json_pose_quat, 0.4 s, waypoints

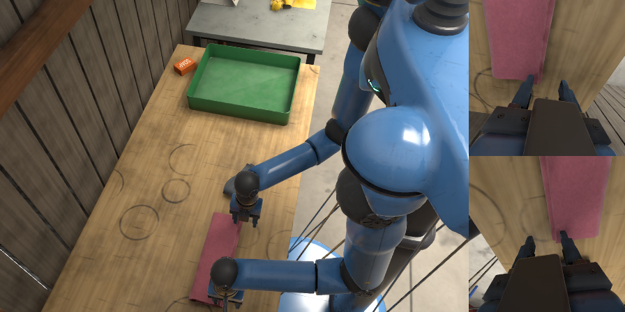R 319 -13 41, 0 0 -100, 100 0 0, 53. L 320 251 42, 0 0 -100, -100 -1 0, 53. Base. Camera 223 586 1222, 13 -58 -81, -98 -21 0
{"right": {"position": [0.319, -0.013, 0.041], "rotation": [0.001, 0.707, 0.707, 0.001], "gripper": 0.053}, "left": {"position": [0.320, 0.251, 0.042], "rotation": [0.002, 0.709, -0.705, 0.000], "gripper": 0.053}, "base": [0.000, 0.000, 0.000]}

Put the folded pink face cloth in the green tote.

{"right": {"position": [0.328, -0.015, 0.069], "rotation": [-0.023, 0.847, 0.531, 0.002]}, "left": {"position": [0.329, 0.251, 0.069], "rotation": [0.022, 0.847, -0.531, -0.001]}}
